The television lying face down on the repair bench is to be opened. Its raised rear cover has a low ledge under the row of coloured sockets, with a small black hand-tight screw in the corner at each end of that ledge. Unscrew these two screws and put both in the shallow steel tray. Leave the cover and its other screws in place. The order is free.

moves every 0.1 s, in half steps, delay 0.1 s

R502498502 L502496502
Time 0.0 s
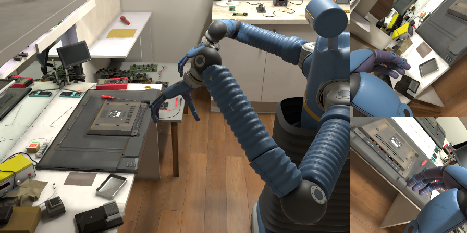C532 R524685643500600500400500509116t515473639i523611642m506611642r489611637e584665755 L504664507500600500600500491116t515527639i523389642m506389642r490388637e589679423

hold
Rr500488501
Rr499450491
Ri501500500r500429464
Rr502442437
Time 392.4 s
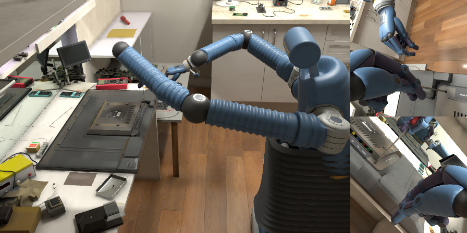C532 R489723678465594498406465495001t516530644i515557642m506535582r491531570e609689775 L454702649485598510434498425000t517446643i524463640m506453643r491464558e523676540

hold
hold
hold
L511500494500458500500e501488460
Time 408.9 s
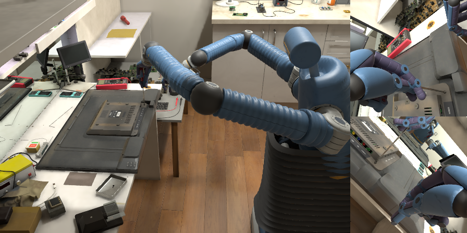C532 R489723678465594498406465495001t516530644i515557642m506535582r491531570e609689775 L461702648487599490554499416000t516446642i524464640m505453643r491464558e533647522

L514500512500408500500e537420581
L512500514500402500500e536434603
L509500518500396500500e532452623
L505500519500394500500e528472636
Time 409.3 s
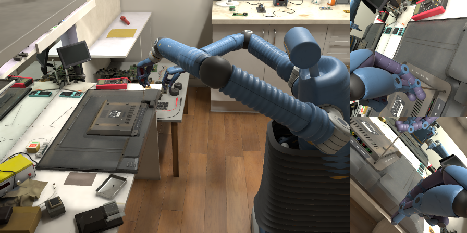C532 R489723679466594498406465495001t516530644i515557642m506535582r491531570e609689775 L463702651496599485595499468000t516446642i524464640m505454643r491464558e541631539

L501500520498392500500e505522631
R501496496 L499500520498392498500e472582617
L493500517500392498500e454626608
L489498514500392500500e459642615
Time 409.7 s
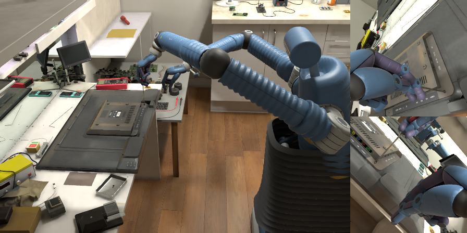C532 R489724678466594498406465495001t516530644i515557642m506535582r491531570e608689775 L463702655508599487590498543000t516446642i524464640m505454643r491464558e538642561

L490500511500400500500e479626616
R504494499 L493502507498412498500e515574618
L495502503498434498500e535526609
L500500502500464500500
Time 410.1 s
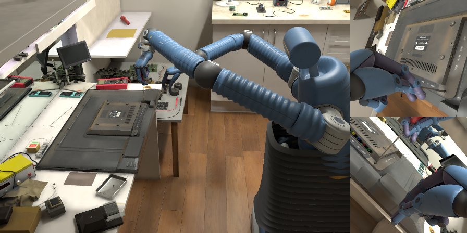C532 R489723679465594498406465495001t516530644i515557642m506535582r491531570e609689775 L461702658515599493549498587000t517446642i524464640m505454643r491464558e539655581

L500500498
hold
L503500496
hold
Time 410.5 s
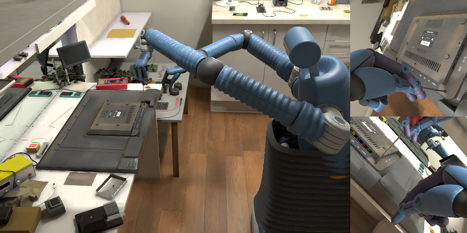C532 R489723678465594498406465495001t516530644i515557642m506535582r491531570e609689775 L461702658515599494545498590000t517446642i524464640m505454643r491464558e540655583

L504498499e505510521
L503496496e506506523
L503494496e505510519
L503492496
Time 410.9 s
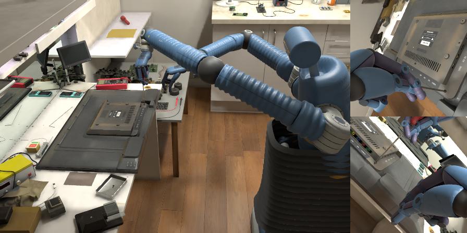C532 R489723678466594498406465495001t516530644i515557642m506535582r491531570e609689775 L461702658515599494544499590000t517446642i524464640m505454643r491464558e540654584

hold
L505492497
hold
L503494496
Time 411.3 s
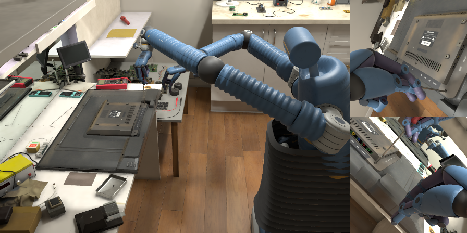C532 R489723678465594498406465495001t516530644i515557642m506535582r491531570e609689775 L461701658515599494544498590000t517446642i524464640m505454643r491464558e540654584

hold
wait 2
L503494496
L503492496
L503492496
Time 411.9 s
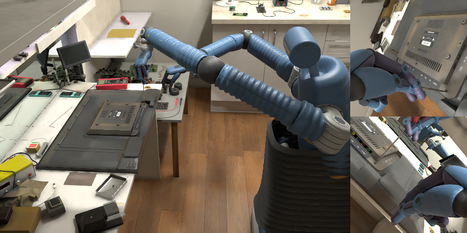C532 R489723678465594498406465495001t516530644i515557642m506535582r491531570e609689775 L461700658515599494544498590000t517446642i524464640m505454643r491464558e540654584

L502490498
L503490496500502500500
L509492493500530500500e488500476
L514496490500568500500e465506419
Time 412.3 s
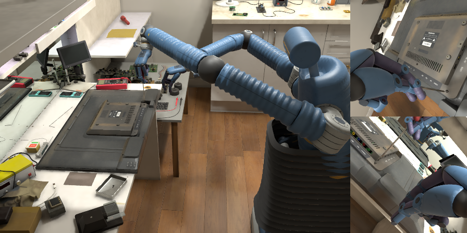C532 R489723679465594498406465495001t516530644i515557642m506535582r491531570e609689775 L461699658515599493551498586000t517446642i524464640m505454643r491464558e540652581

L517494485500592500500e456512387
L515496482500596500500
L513496482500596500500
L513494482502598500500e477502393
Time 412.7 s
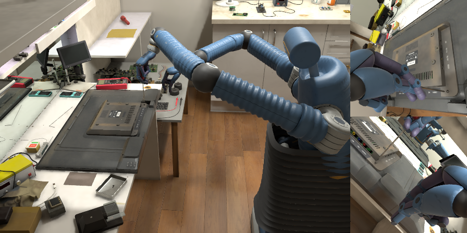C532 R489723678465594498406465495001t516530644i515557642m506535582r491531570e609689775 L463699655507598484594499535000t517446642i524464640m505454643r491464558e533652556

L509496481502598500500e479512393
L504496478502596500500e480524401
L500498478500596498500e479544407
L496500477500598498500e480554414
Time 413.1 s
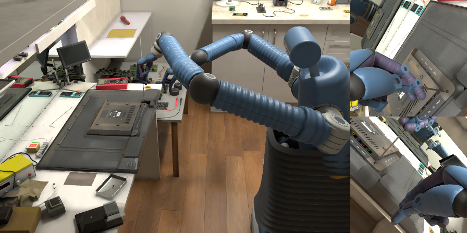C532 R489723678465594498406465495001t516530644i515557642m506535582r491531570e609689775 L464699651495598483594499467000t517446642i524464640m505454643r491464558e529655534

L493500481502598498500e480564428
L491496482502596498500e479574446
L487496484502596498500e480578464
L484496485502594498500
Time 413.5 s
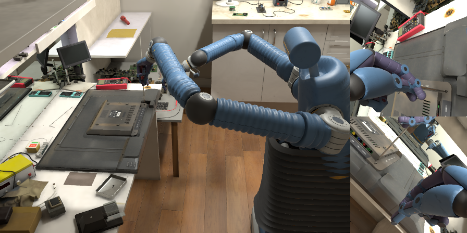C532 R489723678465594498406465495001t516530644i515557642m506535582r491531570e609688775 L461698648485598489551498414000t517446642i524464640m505454643r491464558e526666520

L483502491500592498500
L481500493500592498500
L484496497500594498500e486560561
L484498499500596498500e493534580
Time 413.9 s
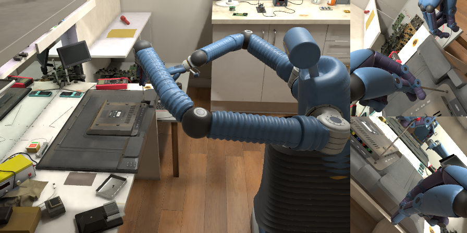C532 R489723678465594498406465495001t516530644i515557642m506535582r491531570e609689775 L457699647483598500487498401000t517446642i524464640m505454643r491464558e522681525

L483496503500598500500e496514607
L485496506500598500500e503502630
L487500508498592500500e512492648
L488500510498584500500e527470655
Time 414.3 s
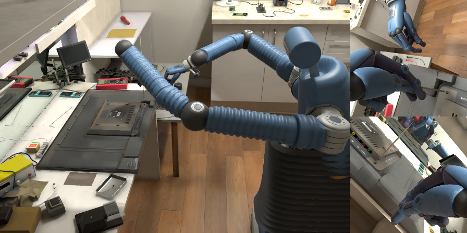C532 R489724678466594498406466495001t516530644i515557642m506535582r491531570e609689775 L454699649487598512427499432000t517446642i524464640m505454643r491464558e523681547

L494498509498574502500e538454652
L499492504498544502500e532466611
L502492498498516502500e518486562
hold
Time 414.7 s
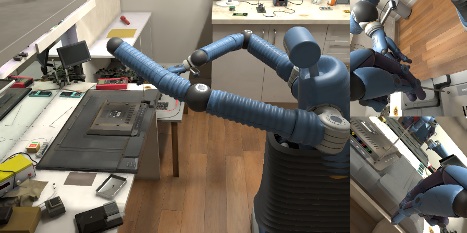C532 R489724678466594498406465495001t516530644i515557642m506535582r491531570e609689775 L453699651492598516408498461000t517446642i524464640m505454643r491464558e527675564

L503496494
R502494498 Lt503478491m499520489
hold
hold
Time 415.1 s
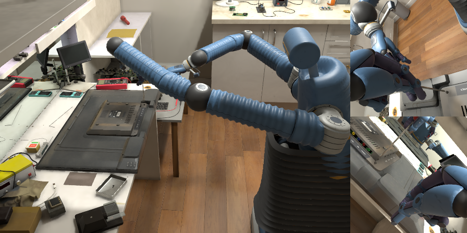C532 R489723678465594498406465495001t516530644i515557642m506535582r491531570e609689775 L453699651491599515408498461000t517448642i524463640m506453643r491464558e527674564

hold
R500496498 L503496496
L505496497
hold
L504498499502500502500
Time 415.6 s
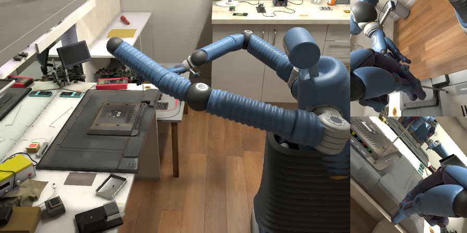C532 R489723678465594498406465495001t516530644i515557642m506535582r491531570e609689775 L453699651491599515408498461000t517448642i524464639m506453643r491464558e527675564

L502498498504500503500
L502498498
hold
hold
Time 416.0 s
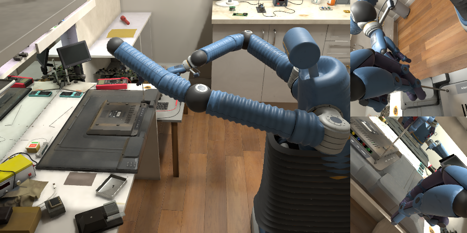C532 R489723678465594498406465495001t516530644i515557642m506535582r491531570e609689775 L452700651490598516408497461000t517448642i524464639m506453643r491464558e527675563

hold
L503500496e507498521
L503502496e507496519
L505500497e505496519
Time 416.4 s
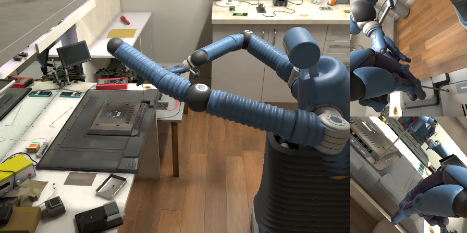C532 R489723679465594498406465495001t516530644i515557642m506535582r491531570e609689775 L452700651490598516408497460000t517448642i524464639m506453643r491464558e527674563

L505502497e505502517
L503502496e505502519
L503500496500498500500
L507498497500488500500
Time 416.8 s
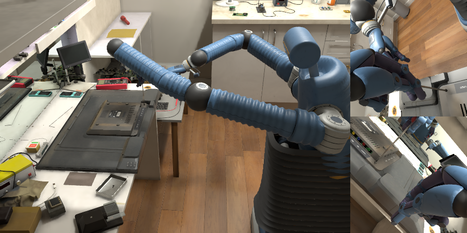C532 R489723679465594498406465495001t516530644i515557642m506535582r491531570e609689775 L452701651490598516408497460000t517448642i524464639m506453643r491464558e527673562

L507500493500476500500
Rm500500501 L506500489502464500500
L508498489502456500500
L510498489502448500500
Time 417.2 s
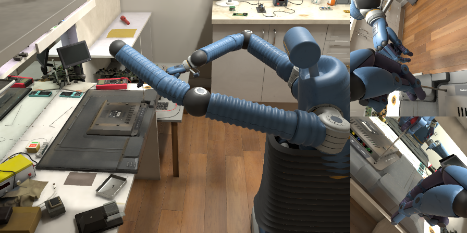C532 R489723678465594498406465495001t516530644i515557642m506534583r491531570e609689775 L453702650486598513420497440000t517448642i524464639m506453643r491464558e524674548

L512498492502448500500
L509498493502466498500
Rm500501500 L505498497500486498500
hold
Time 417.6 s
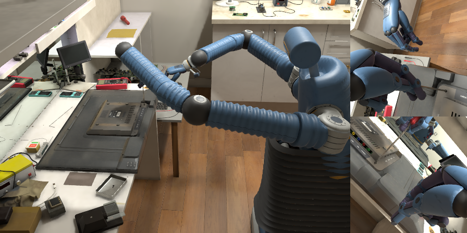C532 R489723679465594498406465495001t516530644i515557642m506534583r491531570e609689776 L454702649484598510437498422000t517448642i524464639m506453643r491464558e524674538

L502498498500500500500
hold
L507498495500478500500
L513500492500436500500e502486438
